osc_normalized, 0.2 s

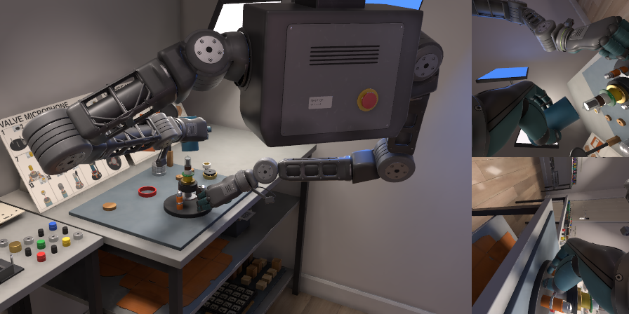R 357 167 37, 67 40 -62, -50 87 1, 4, tips 14 34 125, 15 61 126, 6 44 74, -10 40 66. L 417 196 250, 95 -6 -30, 6 100 -1, 43, tips 15 -17 124, 23 -75 125, 6 -75 126, -10 -42 56. Base. Camera -975 498 738, 89 -28 -37, -29 -96 3

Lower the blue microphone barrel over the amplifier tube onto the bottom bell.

[0.000, 0.000, 0.000, 0.000, 0.000, 0.000, 0.87, 0.000, 0.000, 0.000, 0.000, 0.000, 0.000, 0.000, 0.000, 0.000, 0.000, 0.000, 0.000, -0.012, 0.021, 0.001, -0.014, -0.196, -0.115, 0.40, 0.000, 0.000, 0.000, 0.000, 0.000, 0.000, 0.000, 0.000, 0.000, 0.000, 0.000, 0.000, 0.000, 0.000, 0.000]
